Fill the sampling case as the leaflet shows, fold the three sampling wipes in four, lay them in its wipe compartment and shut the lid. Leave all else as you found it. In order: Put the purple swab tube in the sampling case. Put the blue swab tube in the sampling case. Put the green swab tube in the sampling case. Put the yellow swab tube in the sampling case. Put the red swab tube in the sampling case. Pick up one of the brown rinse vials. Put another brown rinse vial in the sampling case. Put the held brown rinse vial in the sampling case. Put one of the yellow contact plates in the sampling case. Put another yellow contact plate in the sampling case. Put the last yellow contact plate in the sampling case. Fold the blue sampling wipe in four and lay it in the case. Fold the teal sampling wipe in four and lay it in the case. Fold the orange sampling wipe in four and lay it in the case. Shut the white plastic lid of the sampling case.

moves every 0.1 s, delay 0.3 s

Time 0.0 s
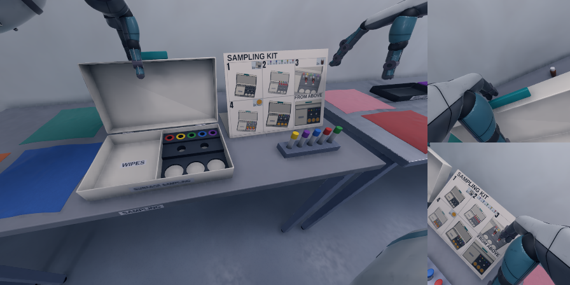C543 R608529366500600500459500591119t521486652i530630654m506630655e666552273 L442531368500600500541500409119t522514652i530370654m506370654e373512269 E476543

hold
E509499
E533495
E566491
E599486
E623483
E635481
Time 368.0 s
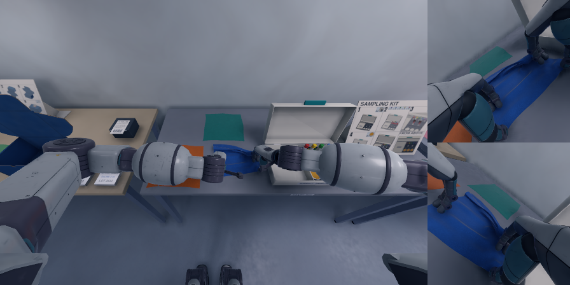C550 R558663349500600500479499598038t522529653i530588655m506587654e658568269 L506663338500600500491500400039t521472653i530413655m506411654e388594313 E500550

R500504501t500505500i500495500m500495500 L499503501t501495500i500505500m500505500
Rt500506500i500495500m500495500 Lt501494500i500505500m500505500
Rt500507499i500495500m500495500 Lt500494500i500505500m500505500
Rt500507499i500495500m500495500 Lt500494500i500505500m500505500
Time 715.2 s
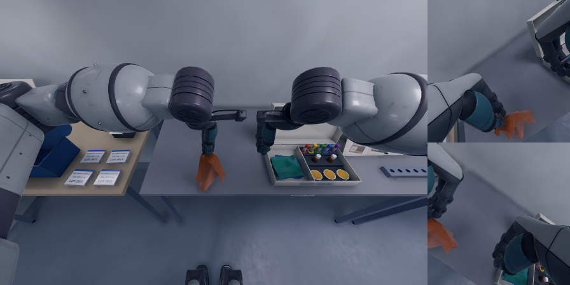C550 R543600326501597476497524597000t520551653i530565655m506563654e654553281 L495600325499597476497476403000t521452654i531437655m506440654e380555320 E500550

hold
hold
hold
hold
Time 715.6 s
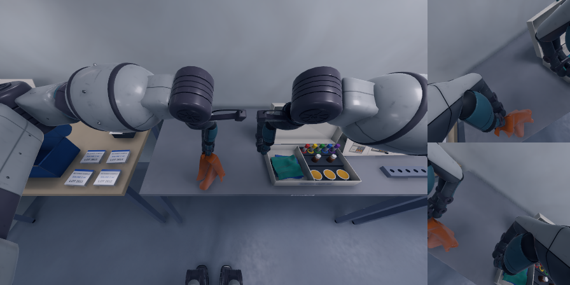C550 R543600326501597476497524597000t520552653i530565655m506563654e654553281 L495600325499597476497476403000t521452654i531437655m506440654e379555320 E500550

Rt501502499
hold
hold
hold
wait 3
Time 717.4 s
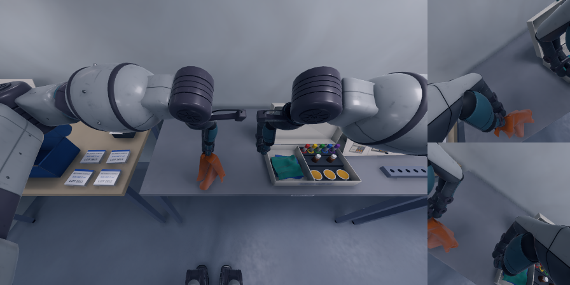C550 R543600326501597476497524597000t520551652i530566655m506563654e654553281 L495600325499597476497476403000t521452654i531437655m506440654e379555320 E500550

hold
hold
hold
hold
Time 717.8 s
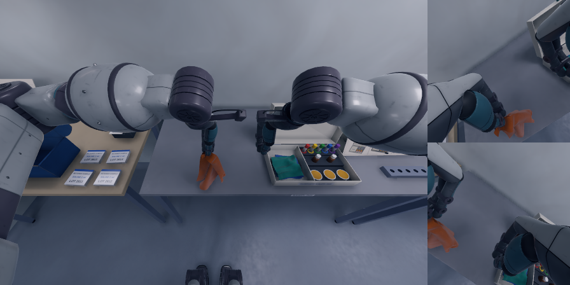C550 R543600326501597476497524597000t520551652i530565655m506563654e654553281 L495600325499597476497476403000t521452654i531437655m506440654e379555320 E500550

hold
hold
hold
hold
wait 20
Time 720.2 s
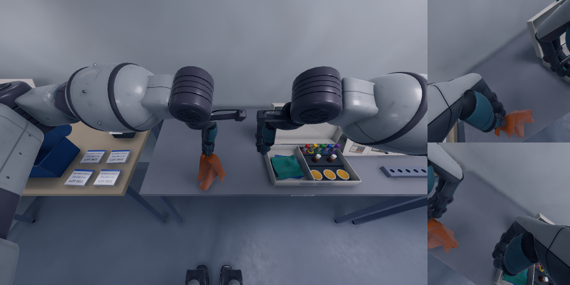C550 R543600326501597476497524597000t520551652i530565655m506563654e654553281 L495600325499597476497476403000t521452654i531437655m506440654e379555320 E500550

hold
hold
hold
hold
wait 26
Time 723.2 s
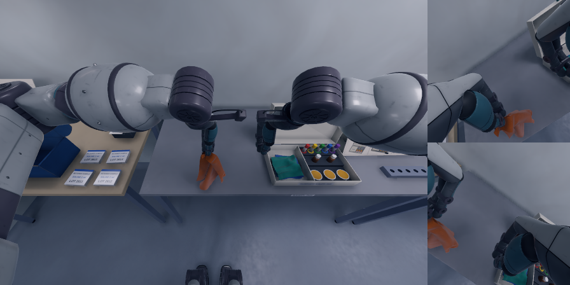C550 R543600326501597476497524597000t520551652i530565655m506563654e654553281 L495600325499597476497476403000t521452654i531437655m506440654e379555320 E500550

R500501501500500501500i500499500 L500498502500499500500
R500502503501501502500t500495501i500506501m500507501 L500495504500497500500
R500503506502502505500t500481501i501519501m500518502 L500491507500494500500
R500504509503503507500t500472500i501523501m500522500 L499487510500492500500e503481504
R501504512504505509500i500523500m500522500 L499483513501489500500e503468504
R501505513504505510500i499513499m500514499 L499480515501487500500e504463504
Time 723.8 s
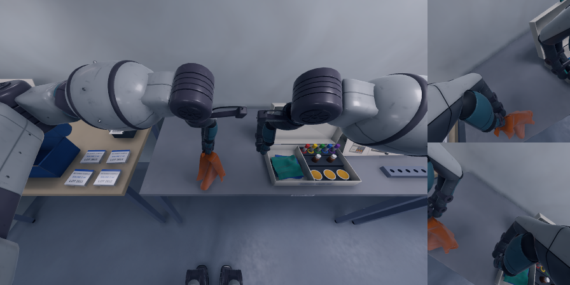C550 R543600327497597477498522597004t520546653i531571655m506570655e655554279 L495598327500597476501476403000t521452654i531437655m506440654e380554321 E500550

R501506513505505511500t501495500 L499481515501487501500e505464504
R500508513505506512500 L498484514501487501500e506465503
R500507514505506512500i499500500 L498486512501487501500e506466502
R500507513505506512500t501501500i500499500 L499489511501487501500e507469503
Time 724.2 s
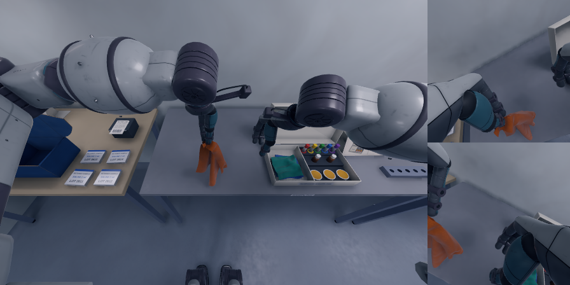C550 R542603333482597484502517599048t520523653i530593655m506592654e659555272 L494590334504597478519477404000t520452654i531437655m506440654e382540323 E500550

R500507512505506512500i500499500 L499491509501487501500e509469502
R499507511505506512500 L499492508501487501500e509468501
R498506509505506511500 L499493508501487501500e510468500
R497508507505506511500 L500496507501487501500e512472501
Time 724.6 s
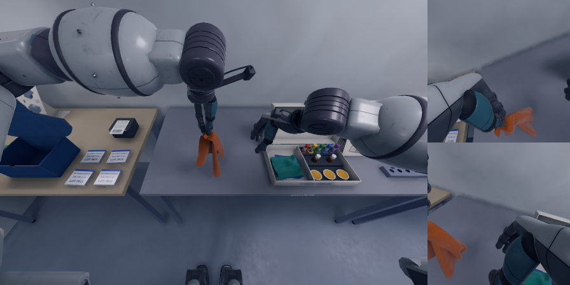C550 R541606339464593493508511599049t521523653i530593655m506592654e662557264 L494586338508598480538479410000t520452654i531437655m506440654e385526324 E500550

R496508506505506512500 L500495507501487501500e512472500
R496508506505506512500 L499496506501487501500e512478500
R496508505505506512500 L499497505501487502500e512480501
R496508504505506511500 L499497506500487502500e513478500
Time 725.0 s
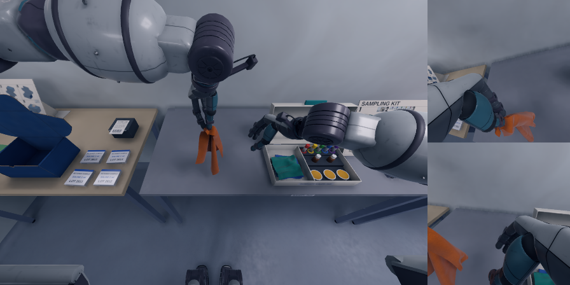C550 R539608343449586503515506599049t522524653i530593655m506592654e664559258 L494583342510598484555481419000t520452654i531437655m506439654e389513323 E500550

R495508503505506511500 L499497506500487501500e512481500
R495508503505506512500 L500498505501487501500e513481500
R495509502505506512500 L499500504501487502500e516480500
R495507502505506511500 L500497505501487502500e514481499
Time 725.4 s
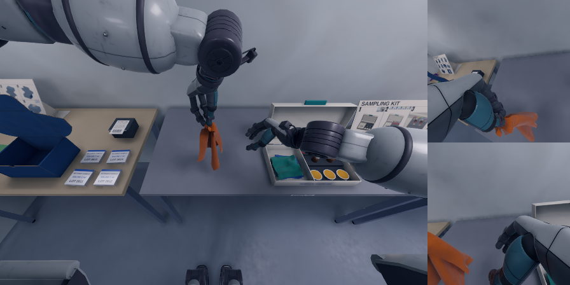C550 R537611346436576514523502597048t522524653i530593655m506592654e664562254 L493582345512598487571482431000t520452654i531437655m506439654e394504323 E500550

R494509501505506511500 L500498505501487501500e515483499
R493510501505506511500 L499500505501487501500e515480498
R492509501504506511500 L499499505500487501500e514482498
R493507501504506512500 L499497505500487502500e515483498
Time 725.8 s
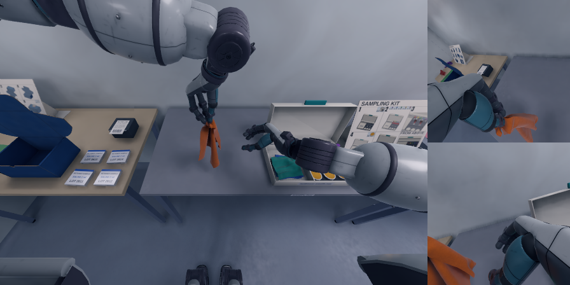C550 R534615347426563525531499595048t522524653i530593655m506592654e664568251 L493581347512599491583485447000t520452654i531437655m506439654e400496323 E500550

R493509501505506512500 L499498505501487502500e517481497
R493509500505506511500e493525496 L500499504501487501500e514486498
R493509500505506511500 L500498504501487501500e512492500
R493509501505506511500e489532491 L499500504500487501500e513490499
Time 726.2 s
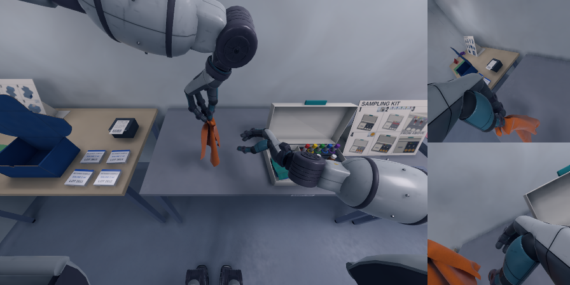C550 R531618348419548535540499592048t522524653i530593655m506592654e662577249 L492581349512599494593487464000t520452654i531437655m506439654e406488322 E500550

R493508501504505510500e488534489 L500499505500488501500e514486497
R494506501503504508500e489531489 L500499504501491501500e513488497
R496504501502503506500e491523490 L500499502501494501500e508493499
R498502500502502503500e493516492 L500498501500496501500
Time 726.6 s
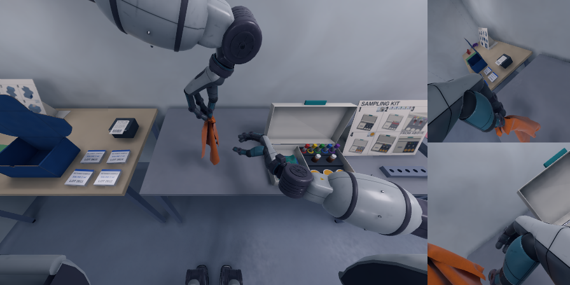C550 R528620349416532545547499588048t522524653i530593655m506592654e658590245 L492580351511599497598488483000t520452654i531437655m506439654e412483321 E500550

R499502499501501501500
hold
hold
L500500500
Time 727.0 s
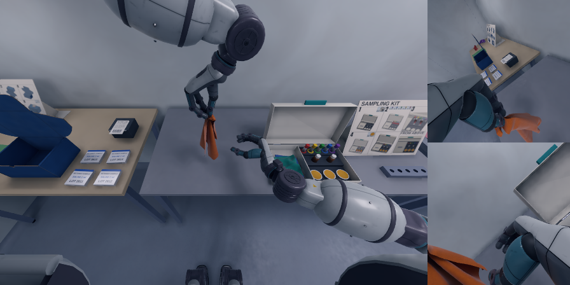C550 R527622349416526548550500587048t522524653i530593655m506592654e655597242 L492580352510599498599489490000t520452654i531437655m506439654e414482321 E500550

hold
hold
hold
hold
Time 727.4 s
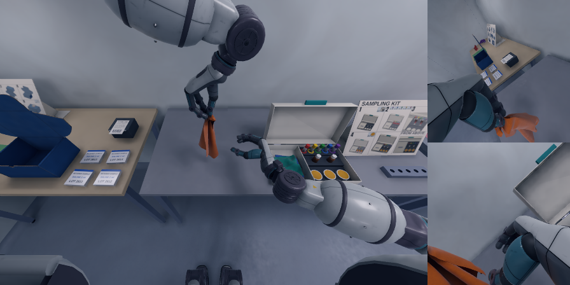C550 R527621349416526548550500587048t522524653i530593655m506592654e655597242 L492580352510599498599490489000t520452654i531437655m506439654e414482321 E500550

hold
hold
hold
hold
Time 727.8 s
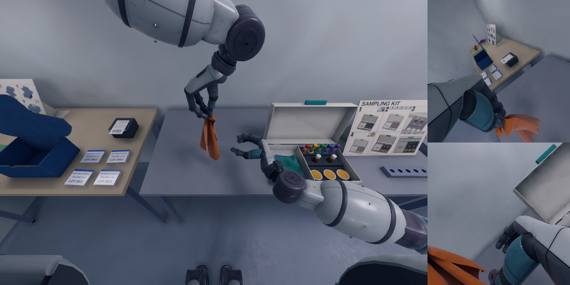C550 R527621349416526548550500587048t522524653i530593655m506592654e655597242 L492580352510599498599490489000t520452654i531437655m506439654e414481321 E500550

hold
hold
hold
hold
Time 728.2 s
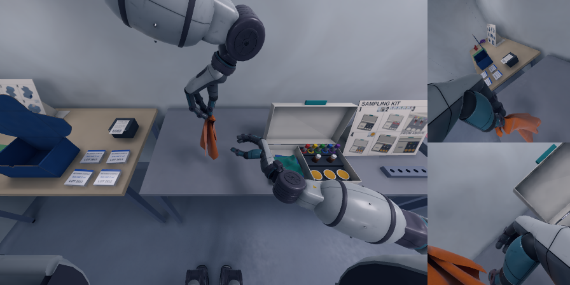C550 R527621349416526548550500587048t522524653i530593655m506592654e655597242 L492580352510599498599490489000t520452654i531437655m506439654e414481321 E500550

hold
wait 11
R498500501t500502500i500497500m500497500
R496500503t500504500i500494500m500495500e495509498
R493500505e492514498
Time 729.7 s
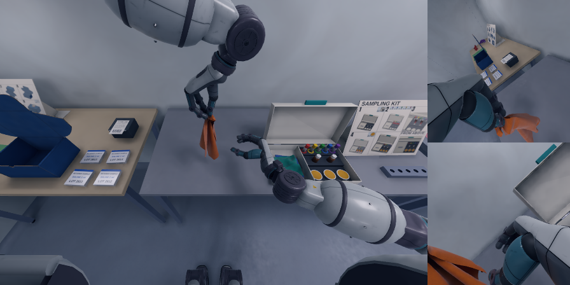C550 R527621349416526548550500587048t522524653i530593655m506592654e655597242 L492580352510599498599489489000t520452654i531437655m506439654e414481321 E500550

R491500506t500504500i500496500m500496500e490516501
R488501508m500498500e488519503
R486502510500499500500t500501500i500497500m500499500e485523503
R485501511t500508499i500494499m500497500e483525502
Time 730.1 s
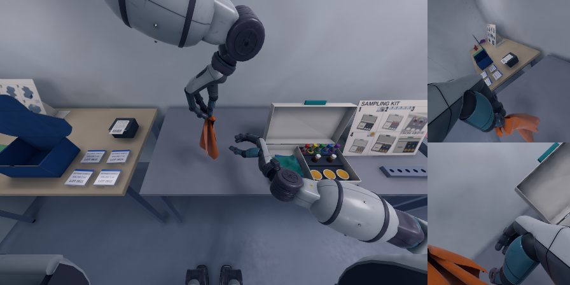C550 R524622351416526548549500587039t522527653i530587655m506587654e652602242 L492580352510599498599490489000t520452654i531437655m506439654e414482321 E500550

R485501510t500501500i500501500m499500500e482524502
R485500510500499501500i500502500m500501500e484518507
R486501510
R487502509m500501500
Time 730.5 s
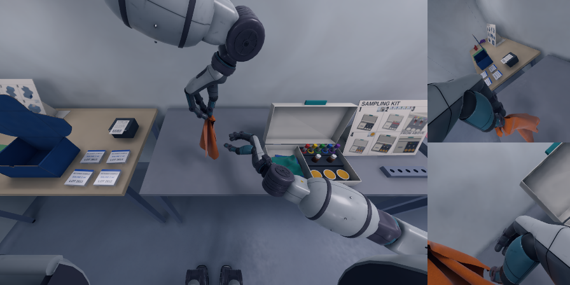C550 R518622355416526547548500588031t522532652i530582654m506585654e644612244 L492580352510599498599490489000t520452654i531437655m506439654e414482321 E500550

R489500508
R493501505
R496500502
hold
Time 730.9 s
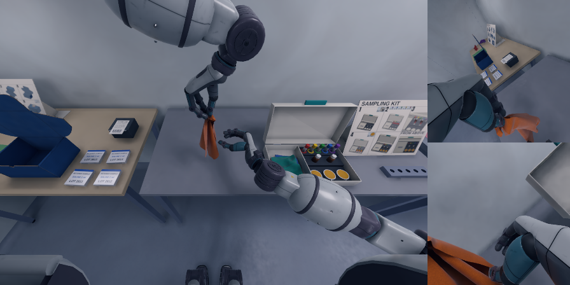C550 R512623359415526546548501588036t522530653i530586655m506587654e639617248 L492580352510599498599490489000t520452654i531437655m506439654e414481321 E500550

hold
hold
hold
hold
hold
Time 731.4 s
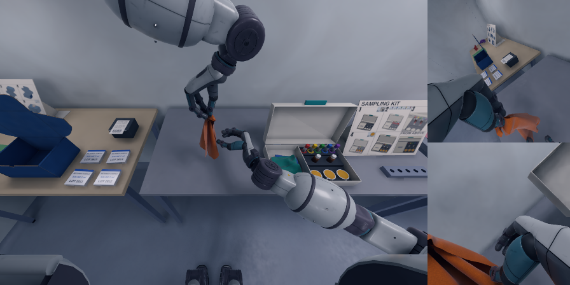C550 R511623360415526546548501588036t522530653i530586655m506587654e638618249 L492580352510599498599489489000t520452654i531437655m506439654e414482321 E500550

hold
hold
R500500501500499500500
hold
R500500500
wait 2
R499500500
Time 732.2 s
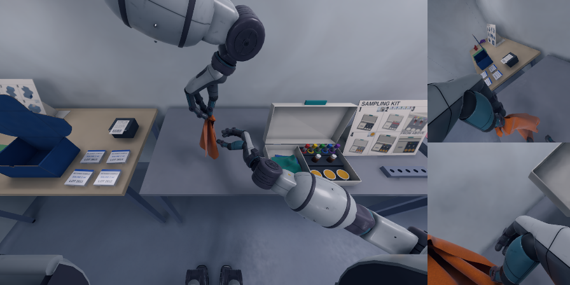C550 R511623360415526545547501588036t522530653i530586655m506587654e639618249 L492580352510599498599489489000t520452654i531437655m506439654e414482321 E500550

R497501501
R495501503
R492501504
R490502505
R489503505e490507509
